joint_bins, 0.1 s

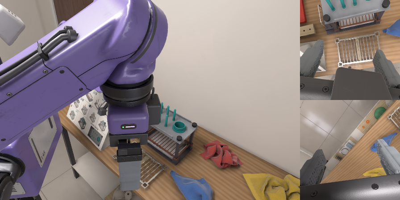R joints 167 34 38 66 66 164 121, 429 -336 1433, 0 0 -100, 0 100 0, 94. L joints 154 12 56 106 86 97 -122, 467 77 1220, 44 36 -82, 34 -91 -22, 94. Torso joints 810. Base. Camera 426 -555 1691, 13 82 -55, 99 -13 4

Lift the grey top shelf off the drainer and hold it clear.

128 127 127 127 128 128 127 255 131 121 120 141 124 108 157 255 127 128 128 128
